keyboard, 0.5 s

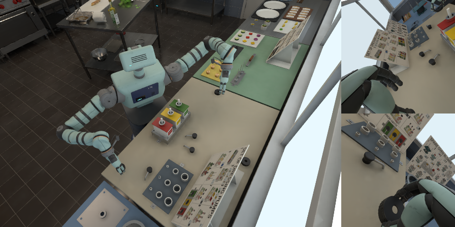R -341 964 426, 0 100 -1, 56 -1 -83, 41, tips 13 11 104, 20 65 105, 5 64 105. L 245 768 806, 0 100 0, 15 0 99, 46, tips 13 -10 104, 20 -68 106, 5 -68 105. Base. Camera 1019, -5 77 64, 100 7 0

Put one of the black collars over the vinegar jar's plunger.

R> d38 r43 w109 q37 x15 L> x1
